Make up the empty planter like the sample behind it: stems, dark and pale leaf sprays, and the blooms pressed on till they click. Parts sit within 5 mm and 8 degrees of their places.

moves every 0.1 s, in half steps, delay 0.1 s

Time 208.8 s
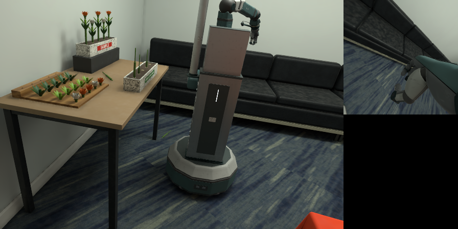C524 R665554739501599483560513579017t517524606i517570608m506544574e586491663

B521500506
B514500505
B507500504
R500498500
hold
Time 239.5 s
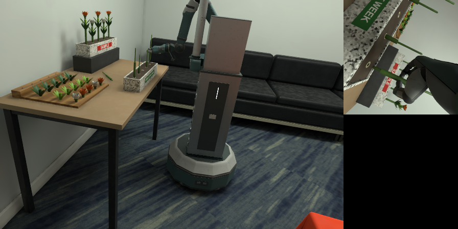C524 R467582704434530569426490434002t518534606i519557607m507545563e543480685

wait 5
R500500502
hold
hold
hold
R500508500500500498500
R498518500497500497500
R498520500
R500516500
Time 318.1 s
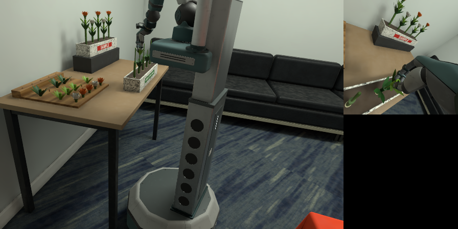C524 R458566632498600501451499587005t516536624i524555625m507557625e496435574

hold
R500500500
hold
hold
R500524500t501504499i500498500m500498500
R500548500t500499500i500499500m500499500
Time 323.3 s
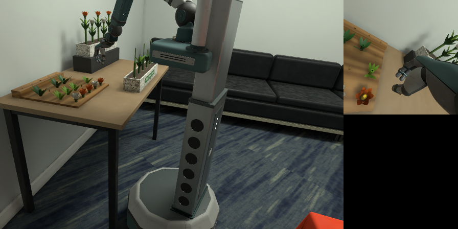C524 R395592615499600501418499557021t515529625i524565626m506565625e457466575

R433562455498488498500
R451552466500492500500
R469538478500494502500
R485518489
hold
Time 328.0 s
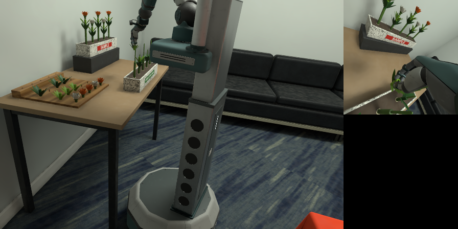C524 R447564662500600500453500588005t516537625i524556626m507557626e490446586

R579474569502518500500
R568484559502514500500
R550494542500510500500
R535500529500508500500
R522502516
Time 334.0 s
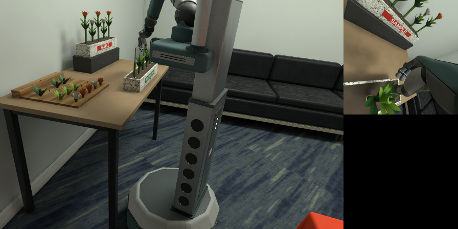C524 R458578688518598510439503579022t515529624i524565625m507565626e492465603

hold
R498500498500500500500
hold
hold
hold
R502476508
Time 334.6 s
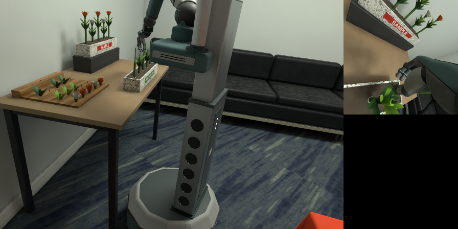C524 R456578687518598510439503579022t515529624i524565625m507565626e492464602

R500454516
R486438511500498500500
R466436493500496500500
R440450468500492502500
R420472444498488502500
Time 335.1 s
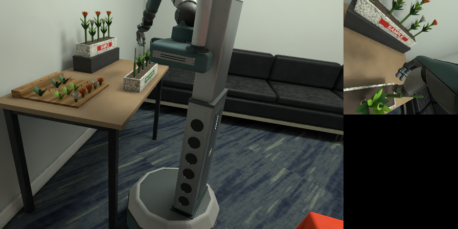C524 R452565688517598511437502578022t515529624i524565625m507565626e491458597

R411494430497486503500
R411510423497486503500
R413520421497488505500
R415524422497488505500
R415530420497488505500
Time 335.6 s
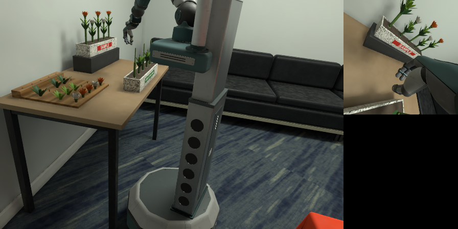C524 R430566669513599511428502570022t515529624i524565625m507565626e481455590

R417532420497488505500
R417534420495490507500
R419536420495490505500
R419538420495490505500
R417536422495490505500
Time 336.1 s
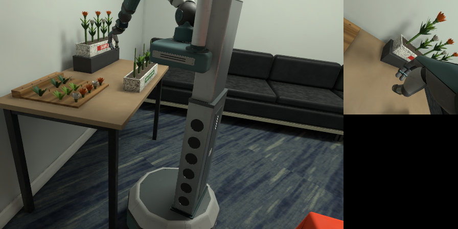C524 R409575649508599508421501562022t515529624i524565625m507565626e470459584

R419536422495490505500
R419536420495490505500
R418538418495488505500
R417536420497488505500
R419536420495488503500
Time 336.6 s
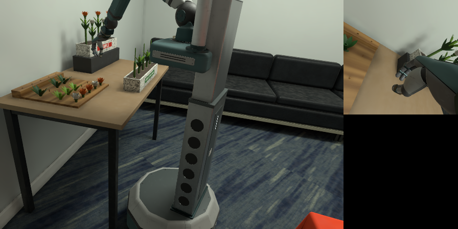C524 R388585628503600504416500554022t515529624i524565625m507565626e458467578

R419536422495488503500
R419538422497488503500
R421540419497488503500
R421542421497488503500
R424544425498488502500m500499500
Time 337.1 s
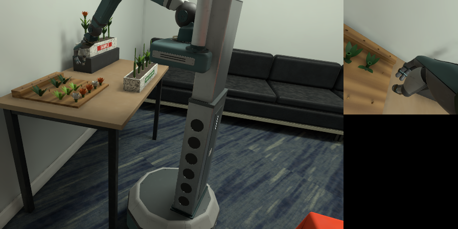C524 R367595608501600501410501544022t515529624i524565625m507565626e447480569

R432544433498488502500
R445540445500490502500
R461532462500492502500
R476524475
R489514486500498500500
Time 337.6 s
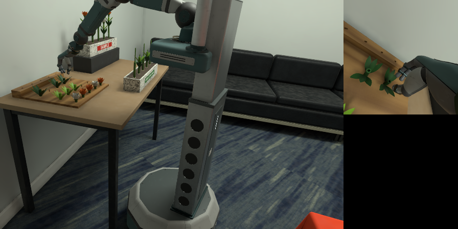C524 R353604595500600500407500536021t515529624i524565625m507564626e441491564

hold
hold
hold
hold
R500514500
R500528500
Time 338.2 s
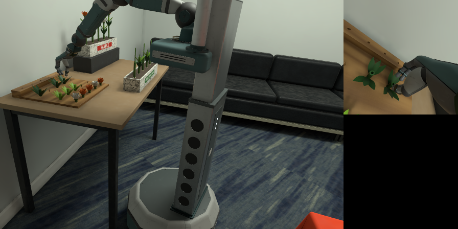C524 R352606593500600500406500535021t515529624i524565625m507564626e441493563

R500534500
R500528500
R502516500
R502506500
R502504500500500500500
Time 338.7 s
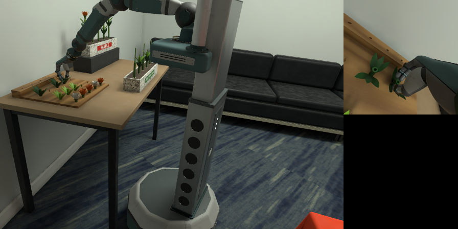C524 R352612593500600500406500535019t515530624i524564625m507564625e440499564

Ri500501500m500501499
Rt500498501m500502500
Rt500502500i500496500m500496500
Rt500503500
Rt500504500
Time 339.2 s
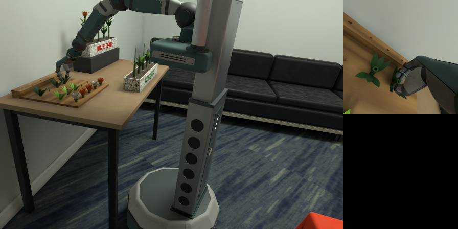C524 R352613593500600500406500535016t515531624i524562625m507562625e440499564

Ri500496500m500495500
Rt500503500i500496500m500495500
Rt500504500i500496500m500495500
Rt500499500i500495500m500501500
Ri500495500
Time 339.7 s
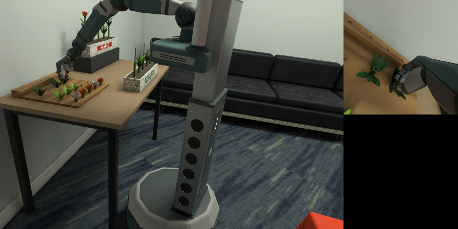C524 R352613593500600500406500535008t516534625i524557625m507557626e440499564

Ri500495500
Rt500506499i499500500m500496499
R500496500t500507499i499500499
R502474502t500506499
R509448502i499498499
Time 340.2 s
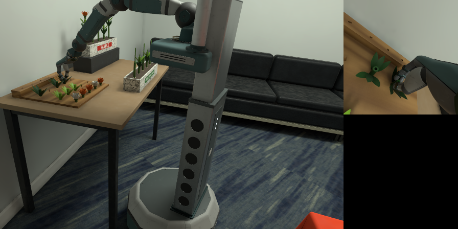C524 R352612593500600500406500535007t515535625i524555626m507558626e440497564

R532428505500502500500t500505498i499497498m499496498
R557418508500506500500t500506498i499497499
R578418509500508500500
R588426511500508500500t500507498i500497499m500496498
R593434514500508498500t500508498m500495498
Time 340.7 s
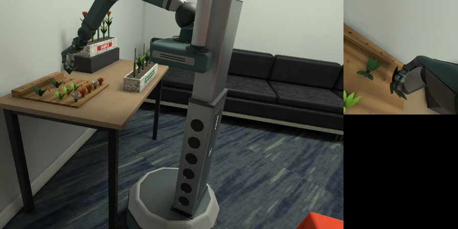C524 R365593594499600500408499539006t515535624i523554625m506557625e448472564

R595438514500510498500
R598440515500510498500
R600442515500510498500
R602444516500512498500
R602444516500512498500
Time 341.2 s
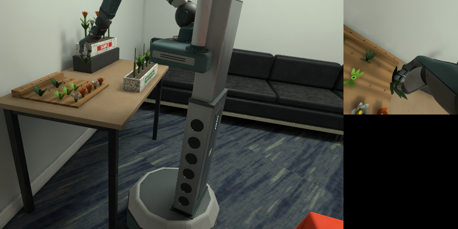C524 R387579598499600500411499546005t515535624i524554625m506557625e460454564

R600444517500514498500
R598442517500514498500
R598442517500514498500
R598440519500516498500
R600440519500518498500
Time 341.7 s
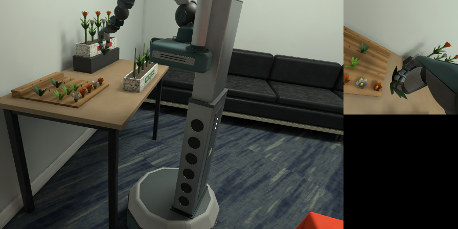C524 R415562602499600500418499557005t515535624i524554625m506557625e483434560

R600442519500518498500
R603446520500520498500
R603452520500520498500
R596462520500520498500
R583474516500518498500
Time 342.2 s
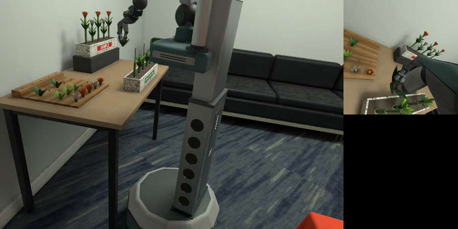C524 R441548606499600500429500571005t515535624i524554625m506557625e503425550

R563486515500514500500
R543496511500510500500
R526502509500506498500t500507498i499498500
R518502506500504498500t500506499i499499500
Rm500496498
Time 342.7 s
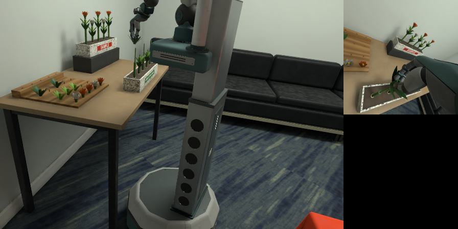C524 R453546608500600500436500577005t515535624i524555625m506557625e508423547

hold
Rt500506498i500498499
hold
hold
hold
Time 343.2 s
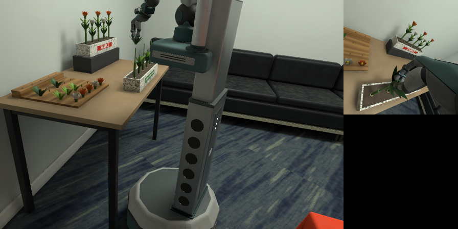C524 R454546609500600500437500578006t515535625i524555625m507557625e508423547

hold
hold
R498510500502498498500
R498518500501494496500
R498518500501494496500
R498516500502494498500
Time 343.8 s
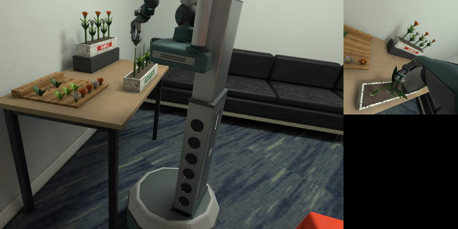C524 R454548609502600500435501576006t515535625i524554625m507557625e507424549

R498516500
R500516500
R500516502500500500500
R500514500
R500508500
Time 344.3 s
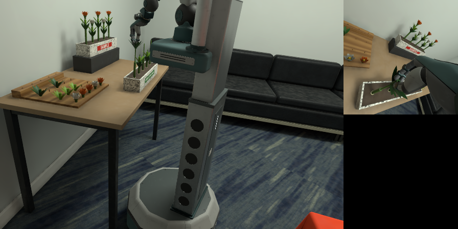C524 R453553609503600501434501575006t515535625i524554625m507557625e503425553

hold
hold
R500500500
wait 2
R500544500t500503499i500499500m500498499
R500588500t500499500i500499500m500499500
R498598502t500498500i500502500m500502500
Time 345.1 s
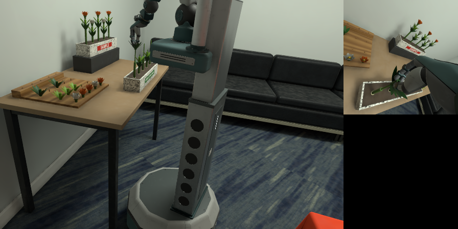C524 R454559609503600501434501575006t515535625i524555625m507557625e497429561

R500576502t500496500i500505500m500504500
R503542497t500491500i500513500m500511500
Rt500488500i500516500m500514500
R500502500
R500498500t500488500i500511500m500509500
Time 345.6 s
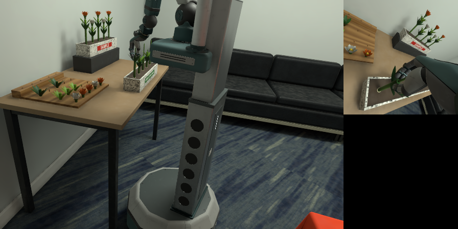C524 R453572609503600501434501575019t516530624i524563625m507566625e490435570

R500482498t499487501i500511501m500507500
R500464498t498486501i501510501
R495456497t499493501i500505501m500501501
R491462496500498500500t500501500i500498500m500498500
R478478495500496500500t500504500m500497500
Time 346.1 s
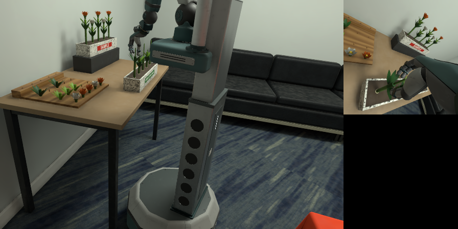C524 R453566609502600501433501575044t515517624i524576625m507575625e494431564

R470490494498494500500i500497500
R468500493498496502500i500498500
R470510492498496502500t500501500
R474518495
R479524498500498502500
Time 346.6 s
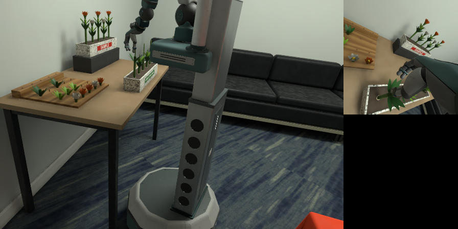C524 R446564607501600500430501572037t515521624i524572625m507572625e492432563

R480532502
R481536508500500502500
R482524520500502502500
R485508534500504500500
R494500538500506500500
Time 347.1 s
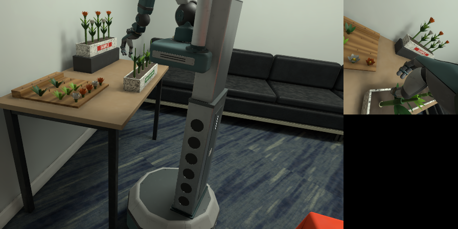C524 R441571610500600500430500572037t515521624i524572625m507572625e486437569

R500500537500506500500
R502500526500506500500
R503500516
R504498507
hold
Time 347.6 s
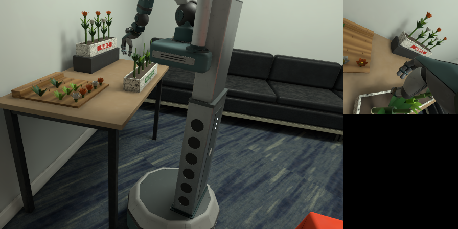C524 R440571617500600500434500575037t515521624i524572625m507572625e486438571

hold
hold
hold
R492480493500498500500t500505500i500496500m500495500
R484458485500494500500
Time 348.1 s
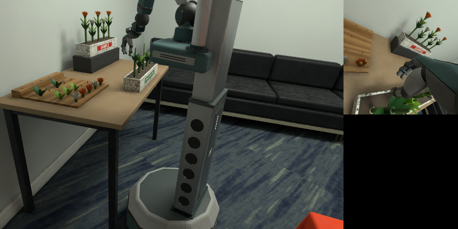C524 R440570617500600500433500574035t515522624i524571625m507571625e487437570

R469450472500490500500t500505500i500496500m500495500
R455456461500486500500t500504500i500495500m500496500
R431476448500480500500i500499500m500499500
R414496435500474500500t500507498i500497499m500497499
R406516426500472500500t500501500i500499500m500499500
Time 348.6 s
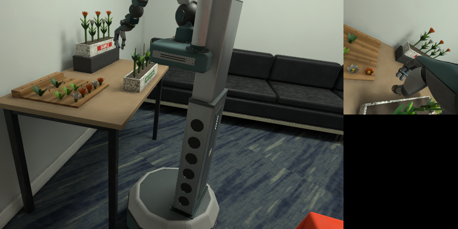C524 R426562606500600500422500563022t515529624i524566625m507566625e486433561

R406526426500474500500t500504499i500497500m500497499
R408534426498476500500t500499500i500501500m500500501
R408538426498476500500t500504500i500499500m500498500
R408540426500476502500t500498501i500501501m500501501
R408540428500478502500
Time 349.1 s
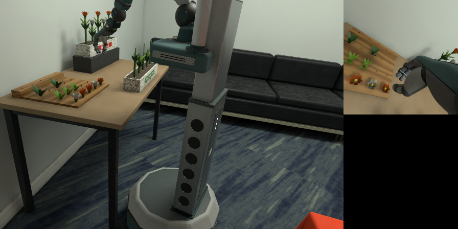C524 R403570587501600500410500544018t515532624i524565625m507564625e470441558

R410542428500480502500
R412544427498480502500
R412544427500480500500
R412546427500482500500
R413546429500482502500
